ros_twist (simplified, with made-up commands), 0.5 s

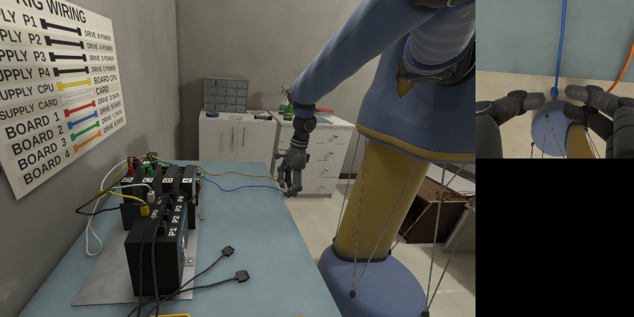R 109 -635 804, 1 -6 -100, -100 -5 -1, 25, tips 0 -24 158, 15 23 160, -15 23 160. Base. Camera 787 -902 1231, -91 9 -41, 7 100 7

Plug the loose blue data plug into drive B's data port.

twist: {linear: {x: -0.002, y: -0.009, z: -0.011}, angular: {x: -0.35, y: 0.43, z: -0.22}}
gripper: {position: 0.025}
thumb: {thumb_x: 0.000, thumb_y: 0.000, thumb_z: 0.000}
index: {index_x: 0.000, index_y: 0.000, index_z: 0.000}
middle: {middle_x: 0.000, middle_y: 0.000, middle_z: 0.000}
cmd_vel: {linear: {x: 0.000, y: 0.000}, angular: {z: 0.001}}
